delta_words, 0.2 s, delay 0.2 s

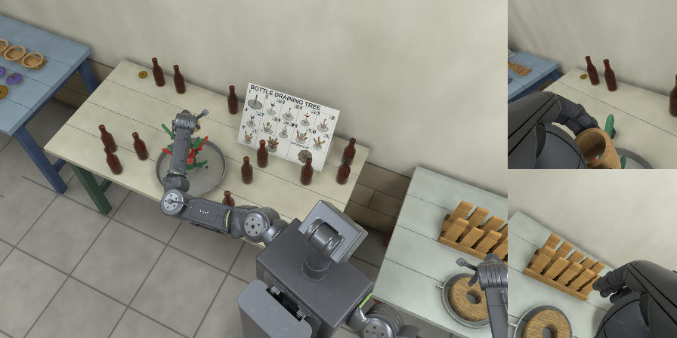R 650 1291 466, 0 100 0, 69 0 72, 81, tips 13 -10 103, 18 89 104, 3 90 105, -11 90 102, -24 88 86. L -250 1382 1107, 32 92 24, 61 0 -79, 30, tips 13 -17 104, 20 -59 105, 5 -61 105, -9 -35 47, -18 -35 43. Base. Camera 1727, -1 84 54, 100 1 0

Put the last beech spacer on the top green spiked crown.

R right 0 L left 60 down 9 away 11 ccw 4 close 15t501484496i499508498m500510497r500500500l500500500 B500500500
